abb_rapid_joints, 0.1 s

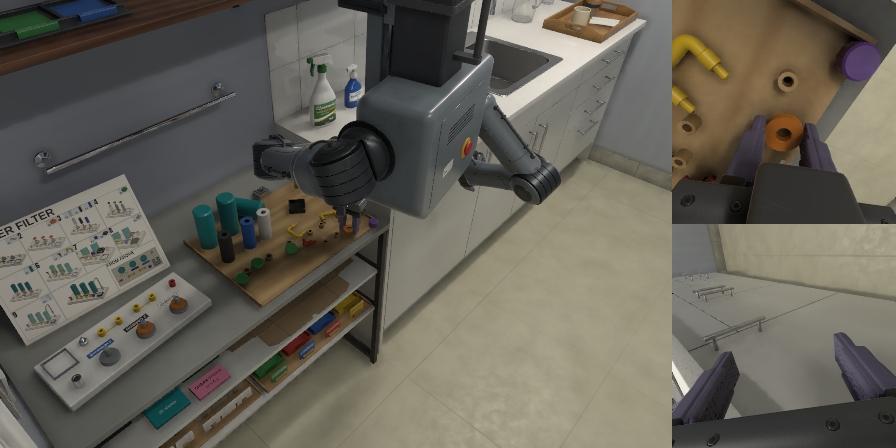R joints -56 -3 30 120 34 -49 -47, 18 -593 66, -4 -71 -70, -2 70 -71, 94. L joints 66 -18 -113 78 -69 -20 100, 261 -148 34, 0 -1 -100, -100 -7 0, 36. Torso joints 497. Base. Camera -387 925 1118, 41 -64 -65, -84 -54 0
T_ROB_R: MoveAbsJ [-56.1,-3.4,29.7,120.0,33.9,-49.0,-47.0], vmax, fine, tool0;
T_ROB_R: g_MoveTo 94.0;
T_ROB_L: MoveAbsJ [65.5,-17.6,-113.2,77.7,-69.5,-19.6,100.2], vmax, fine, tool0;
T_ROB_L: g_MoveTo 36.2;
Set_torso [496.5];
Set_base [0.0,0.0,0.0];

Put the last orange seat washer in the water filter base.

T_ROB_R: MoveAbsJ [-56.1,-3.6,29.4,120.1,34.2,-48.9,-47.1], vmax, fine, tool0;
T_ROB_L: MoveAbsJ [67.6,-11.4,-111.0,85.7,-72.1,-20.8,104.5], vmax, fine, tool0;
T_ROB_L: g_MoveTo 31.6;
Set_base [0.1,0.0,0.0];
